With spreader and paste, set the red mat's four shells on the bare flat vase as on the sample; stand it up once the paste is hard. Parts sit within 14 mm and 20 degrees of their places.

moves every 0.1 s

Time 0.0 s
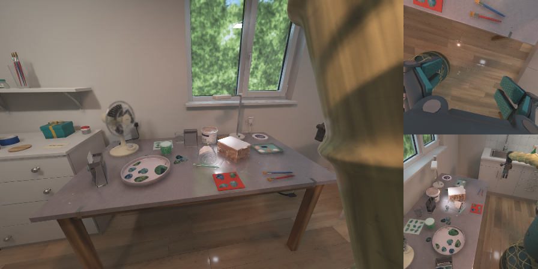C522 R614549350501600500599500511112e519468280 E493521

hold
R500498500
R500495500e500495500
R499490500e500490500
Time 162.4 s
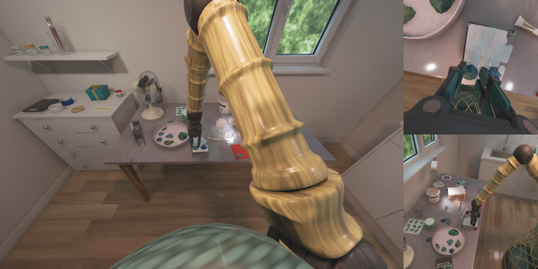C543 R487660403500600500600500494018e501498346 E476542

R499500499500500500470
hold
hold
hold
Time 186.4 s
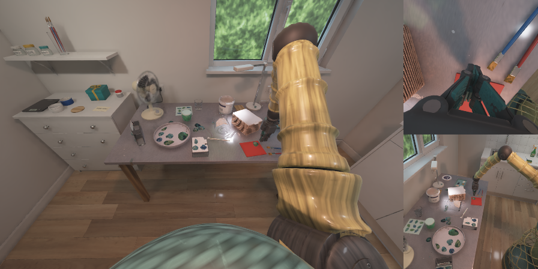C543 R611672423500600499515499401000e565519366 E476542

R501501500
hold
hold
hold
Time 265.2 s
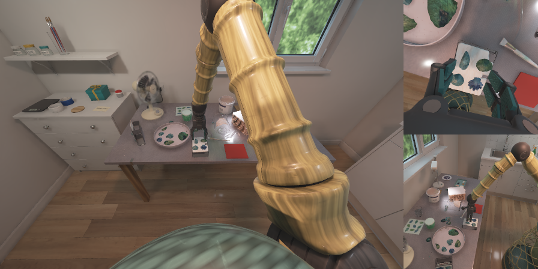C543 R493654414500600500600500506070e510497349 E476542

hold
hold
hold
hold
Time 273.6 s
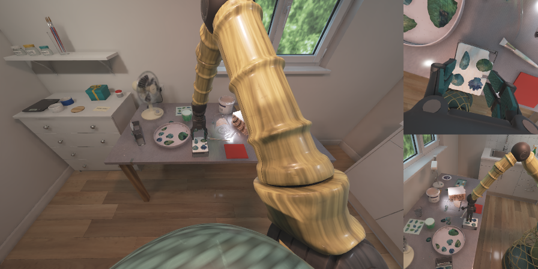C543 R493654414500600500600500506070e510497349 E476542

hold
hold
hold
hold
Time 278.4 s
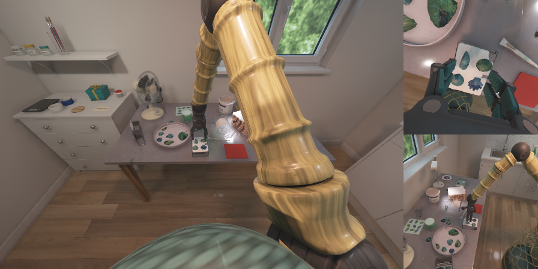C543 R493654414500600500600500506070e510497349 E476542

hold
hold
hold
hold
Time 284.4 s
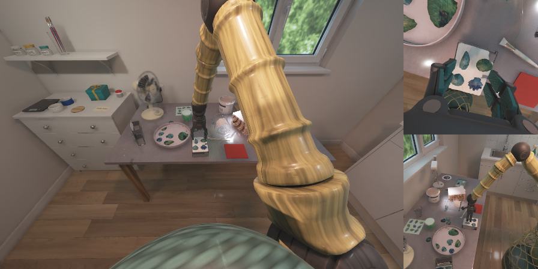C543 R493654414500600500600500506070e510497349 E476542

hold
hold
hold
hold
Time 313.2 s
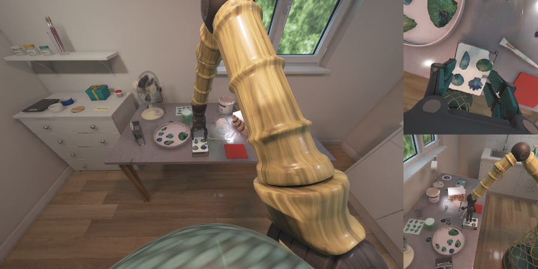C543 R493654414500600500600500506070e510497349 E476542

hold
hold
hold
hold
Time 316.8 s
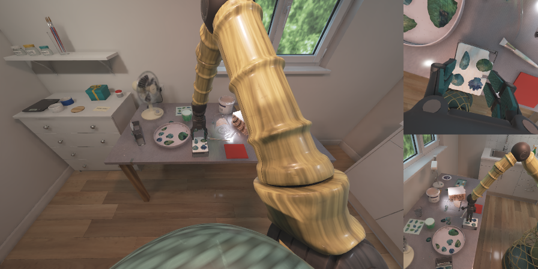C543 R493654414500600500600500506070e510497349 E476542

hold
hold
hold
hold
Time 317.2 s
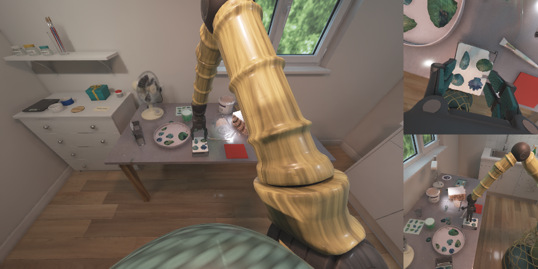C543 R493654414500600500600500506070e510497349 E476542

hold
hold
hold
hold
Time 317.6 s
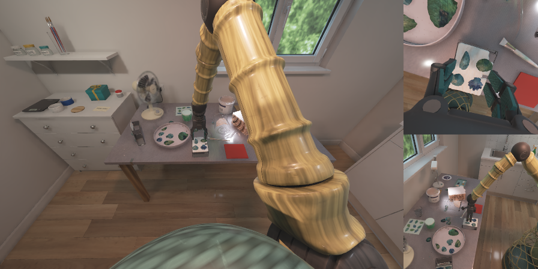C543 R493654414500600500600500506070e510497349 E476542

hold
hold
hold
hold
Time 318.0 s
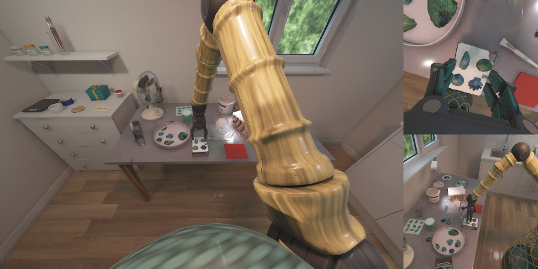C543 R493654414500600500600500506070e510497349 E476542

hold
hold
hold
hold
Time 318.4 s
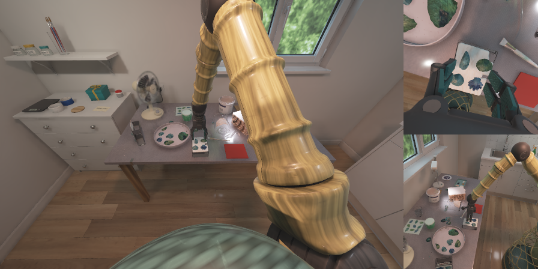C543 R493654414500600500600500506070e510497349 E476542

hold
hold
hold
hold
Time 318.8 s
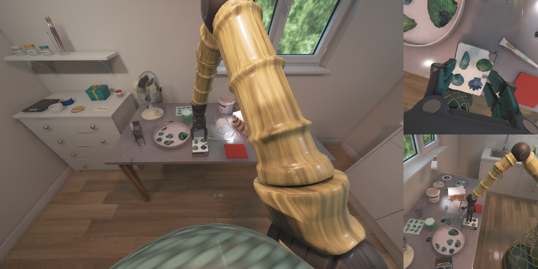C543 R493654414500600500600500506070e510497349 E476542

hold
hold
hold
hold
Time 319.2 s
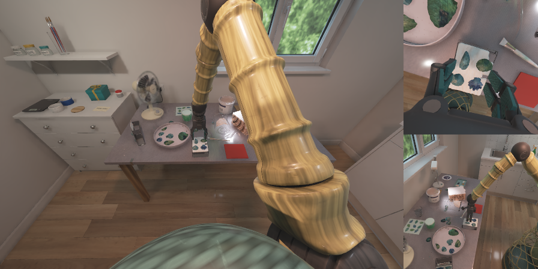C543 R493654414500600500600500506070e510497349 E476542

hold
hold
hold
hold
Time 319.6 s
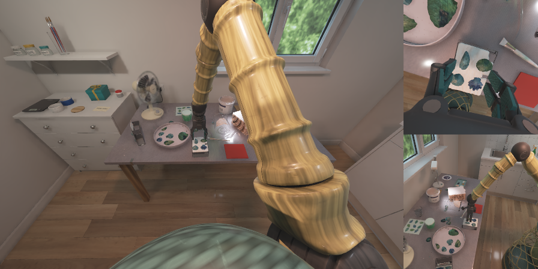C543 R493654414500600500600500506070e510497349 E476542

hold
hold
hold
hold
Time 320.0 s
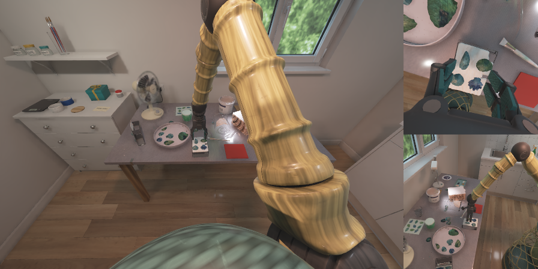C543 R493654414500600500600500506070e510497349 E476542

hold
hold
hold
hold
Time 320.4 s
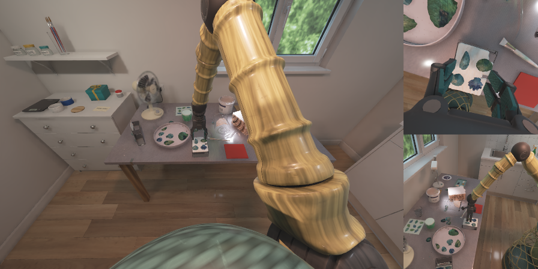C543 R493654414500600500600500506070e510497349 E476542

hold
hold
hold
hold
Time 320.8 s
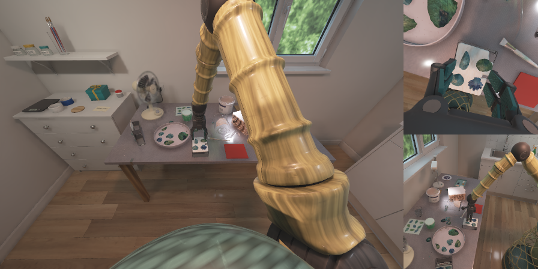C543 R493654414500600500600500506070e510497349 E476542

hold
hold
hold
hold
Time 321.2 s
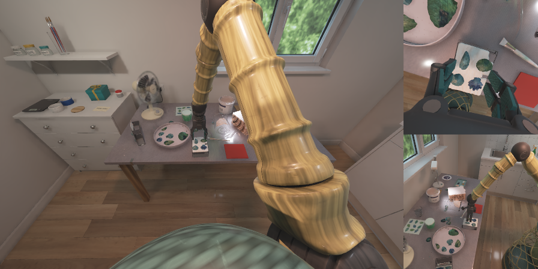C543 R493654414500600500600500506070e510497349 E476542

hold
hold
hold
hold
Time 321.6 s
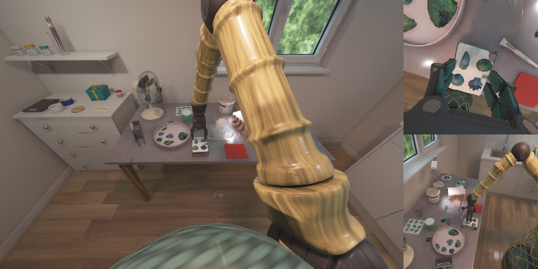C543 R493654414500600500600500506070e510497349 E476542

hold
hold
hold
hold
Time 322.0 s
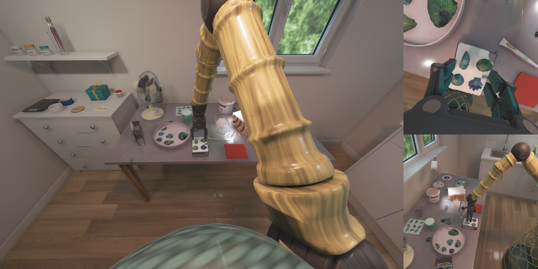C543 R493654414500600500600500506070e510497349 E476542

hold
hold
hold
hold
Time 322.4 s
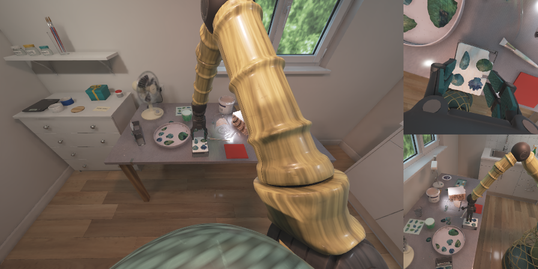C543 R493654414500600500600500506070e510497349 E476542

hold
hold
hold
hold
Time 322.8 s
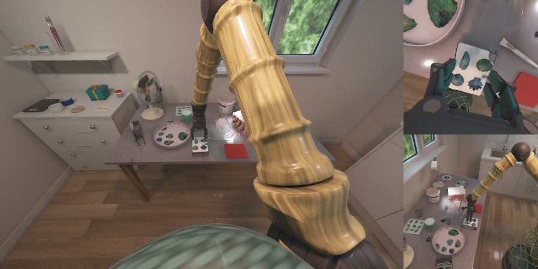C543 R493654414500600500600500506070e510497349 E476542

hold
hold
hold
hold
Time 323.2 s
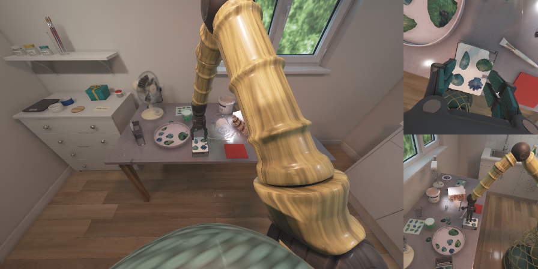C543 R493654414500600500600500506070e510497349 E476542

hold
hold
hold
hold
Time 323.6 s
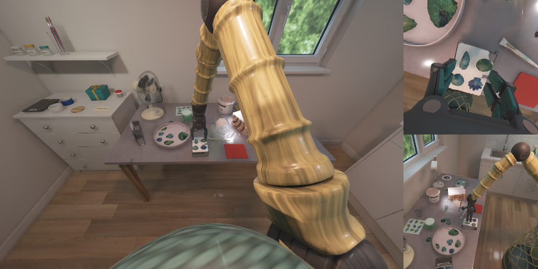C543 R493654414500600500600500506070e510497349 E476542

hold
hold
hold
hold
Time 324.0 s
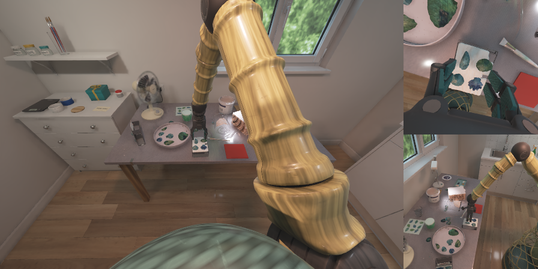C543 R493654414500600500600500506070e510497349 E476542

hold
hold
hold
hold
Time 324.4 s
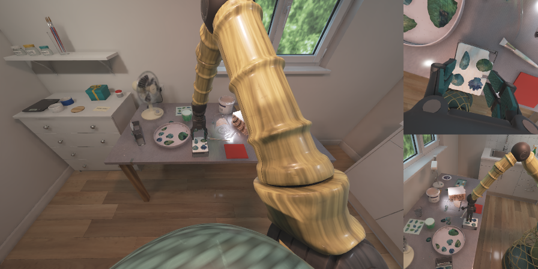C543 R493654414500600500600500506070e510497349 E476542

hold
hold
hold
hold
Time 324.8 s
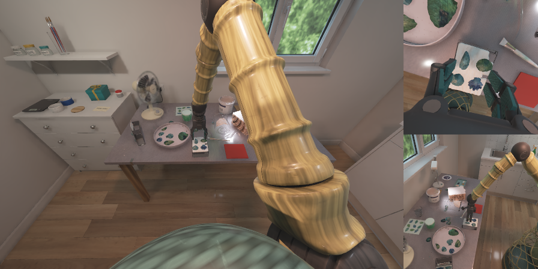C543 R493654414500600500600500506070e510497349 E476542

hold
hold
hold
hold
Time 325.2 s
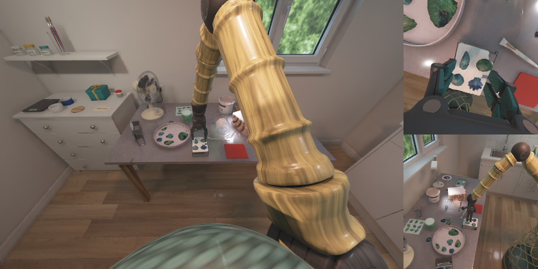C543 R493654414500600500600500506070e510497349 E476542

hold
hold
hold
hold
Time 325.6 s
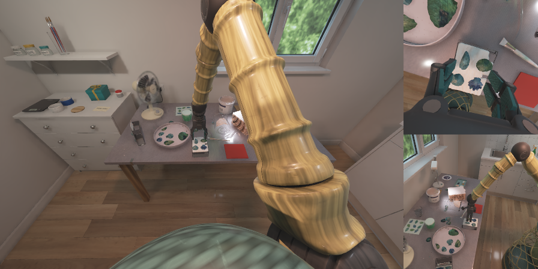C543 R493654414500600500600500506070e510497349 E476542

hold
hold
hold
hold
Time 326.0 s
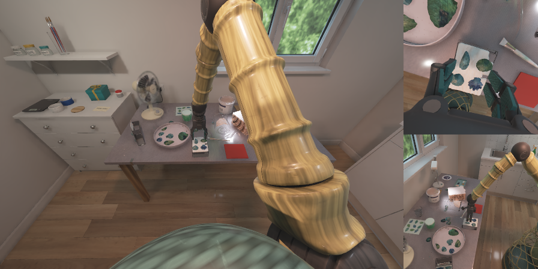C543 R493654414500600500600500506070e510497349 E476542

hold
hold
hold
hold
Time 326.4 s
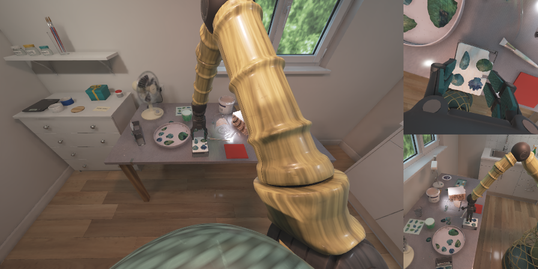C543 R493654414500600500600500506070e510497349 E476542

hold
hold
hold
hold
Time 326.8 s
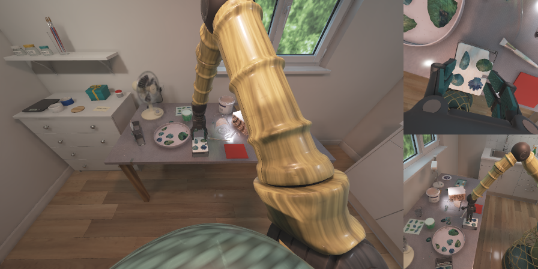C543 R493654414500600500600500506070e510497349 E476542

hold
hold
hold
hold
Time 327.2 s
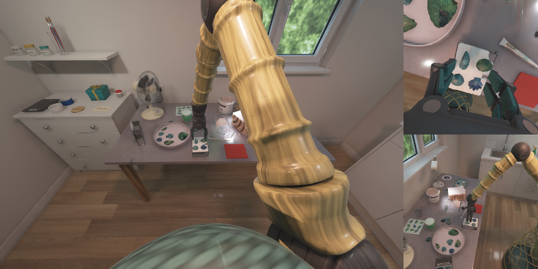C543 R493654414500600500600500506070e510497349 E476542

hold
hold
hold
hold
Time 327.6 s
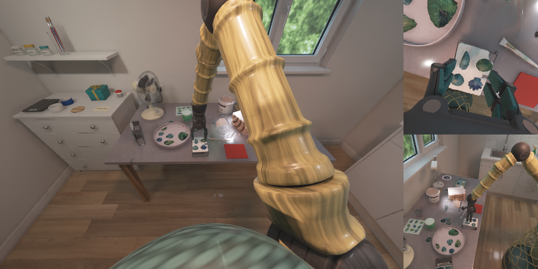C543 R493654414500600500600500506070e510497349 E476542

hold
hold
hold
hold
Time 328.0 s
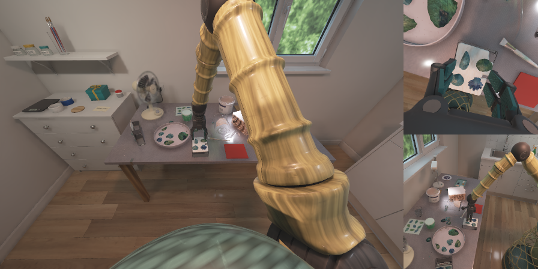C543 R493654414500600500600500506070e510497349 E476542

hold
hold
hold
hold
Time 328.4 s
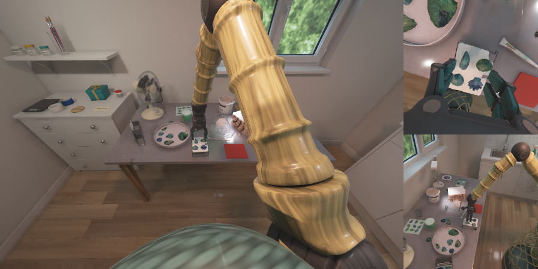C543 R493654414500600500600500506070e510497349 E476542

hold
hold
hold
hold
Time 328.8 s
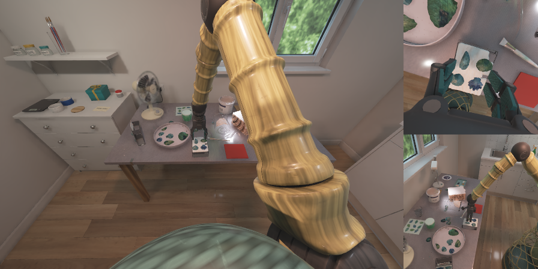C543 R493654414500600500600500506070e510497349 E476542

hold
hold
hold
hold
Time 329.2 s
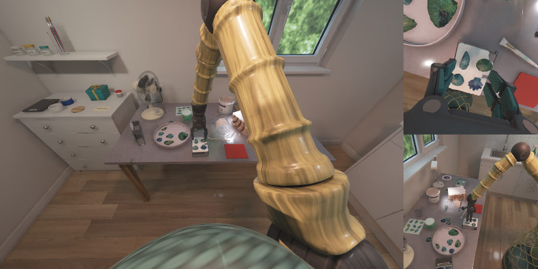C543 R493654414500600500600500506070e510497349 E476542

hold
hold
hold
hold
